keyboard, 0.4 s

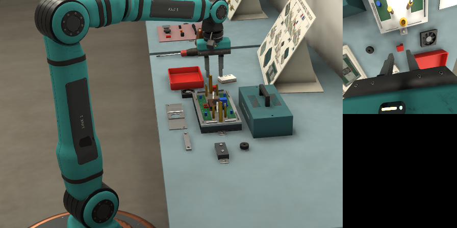R 110 709 1784, 0 100 0, -100 0 -7, 34. Base. Camera 782, -2 43 90, 100 5 0

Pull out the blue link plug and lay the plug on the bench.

> d5 r29 s49
